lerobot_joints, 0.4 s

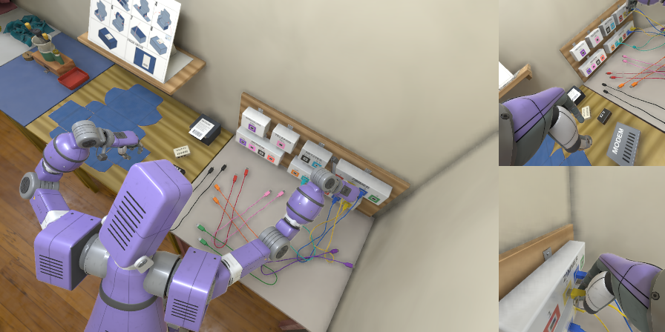R joints 85 38 4 67 -15 -90 83, 596 -630 236, 51 -20 -84, -29 -96 5, 3, tips 16 34 124, 16 59 126, 7 45 63, -10 43 56. L joints 84 59 -22 122 82 -94 15, 458 219 264, 0 -1 -100, -82 57 -1, 15, tips 15 -25 124, 15 -68 125, 6 -43 75, -10 -40 67. Torso joints 387. Base. Camera -32 -281 1251, 51 5 -86, 27 -96 10
{"right_j1.pos": 85.1, "right_j2.pos": 38.5, "right_j3.pos": 3.7, "right_j4.pos": 66.5, "right_j5.pos": -14.7, "right_j6.pos": -89.9, "right_j7.pos": 83.4, "right_grip.pos": 3, "right_thumb_x.pos": 15.5, "right_thumb_y.pos": 34.1, "right_thumb_z.pos": 124.2, "right_index_x.pos": 15.6, "right_index_y.pos": 58.8, "right_index_z.pos": 125.6, "right_middle_x.pos": 6.7, "right_middle_y.pos": 45.3, "right_middle_z.pos": 62.9, "right_ring_x.pos": -9.8, "right_ring_y.pos": 42.8, "right_ring_z.pos": 55.5, "left_j1.pos": 83.8, "left_j2.pos": 58.6, "left_j3.pos": -21.7, "left_j4.pos": 122.3, "left_j5.pos": 82.3, "left_j6.pos": -94.2, "left_j7.pos": 14.7, "left_grip.pos": 16, "left_thumb_x.pos": 15.0, "left_thumb_y.pos": -25.3, "left_thumb_z.pos": 124.4, "left_index_x.pos": 15.1, "left_index_y.pos": -68.0, "left_index_z.pos": 125.3, "left_middle_x.pos": 6.2, "left_middle_y.pos": -43.3, "left_middle_z.pos": 74.6, "left_ring_x.pos": -10.0, "left_ring_y.pos": -40.1, "left_ring_z.pos": 66.5, "t1.pos": 387.4, "forward.pos": 0.0, "left.pos": 0.0, "turn_left.pos": 0.0}

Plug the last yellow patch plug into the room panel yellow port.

{"right_j1.pos": 87.3, "right_j2.pos": 37.7, "right_j3.pos": 2.5, "right_j4.pos": 63.0, "right_j5.pos": -15.5, "right_j6.pos": -88.0, "right_j7.pos": 84.0, "right_grip.pos": 0, "right_thumb_x.pos": 19.5, "right_thumb_y.pos": 66.1, "right_thumb_z.pos": 109.3, "right_index_x.pos": 22.6, "right_index_y.pos": 25.8, "right_index_z.pos": 107.6, "right_middle_x.pos": 6.7, "right_middle_y.pos": 45.3, "right_middle_z.pos": 63.1, "right_ring_x.pos": -9.8, "right_ring_y.pos": 42.3, "right_ring_z.pos": 55.6, "left_j1.pos": 83.9, "left_j2.pos": 58.4, "left_j3.pos": -21.9, "left_j4.pos": 122.0, "left_j5.pos": 82.1, "left_j6.pos": -94.2, "left_j7.pos": 14.6, "left_grip.pos": 16, "left_thumb_x.pos": 15.2, "left_thumb_y.pos": -24.6, "left_thumb_z.pos": 124.7, "left_index_x.pos": 15.6, "left_index_y.pos": -68.3, "left_index_z.pos": 125.8, "left_middle_x.pos": 6.1, "left_middle_y.pos": -43.1, "left_middle_z.pos": 74.5, "left_ring_x.pos": -10.0, "left_ring_y.pos": -40.0, "left_ring_z.pos": 66.6, "t1.pos": 387.4, "forward.pos": 0.1, "left.pos": 0.0, "turn_left.pos": 0.0}
